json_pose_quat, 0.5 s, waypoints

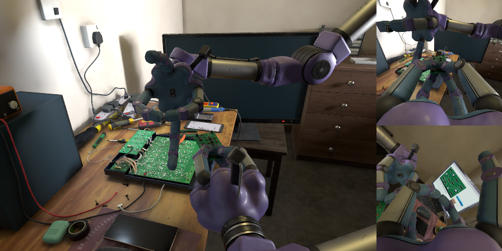R 781 -24 295, 30 95 -12, 95 -30 -6, 1, tips 0 -10 163, 121 0 174, 0 11 163, -121 0 174. L 681 -12 203, -6 -100 5, -69 7 72, 2, tips 0 10 177, 11 1 177, -1 -11 178, -11 0 177. Camera 805 399 506, -15 -87 -48, -98 18 -3
{"right": {"position": [0.781, -0.024, 0.295], "rotation": [0.408, -0.616, -0.425, -0.523], "gripper": 0.001, "thumb": [0.000, -0.010, 0.163], "index": [0.121, 0.000, 0.174], "middle": [0.000, 0.011, 0.163], "ring": [-0.121, 0.000, 0.174]}, "left": {"position": [0.681, -0.012, 0.203], "rotation": [0.679, 0.634, -0.276, 0.247], "gripper": 0.002, "thumb": [0.000, 0.010, 0.177], "index": [0.011, 0.001, 0.177], "middle": [-0.001, -0.011, 0.178], "ring": [-0.011, 0.000, 0.177]}}

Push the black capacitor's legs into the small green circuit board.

{"right": {"position": [0.727, -0.091, 0.270], "rotation": [0.396, -0.623, -0.528, -0.420], "gripper": 0.000, "thumb": [0.000, -0.006, 0.160], "index": [0.122, 0.000, 0.174], "middle": [-0.001, 0.006, 0.159]}, "left": {"position": [0.681, -0.013, 0.203], "gripper": 0.000, "thumb": [-0.005, -0.018, 0.155], "index": [-0.020, -0.016, 0.153], "middle": [0.006, 0.029, 0.143], "ring": [0.020, 0.014, 0.153]}}
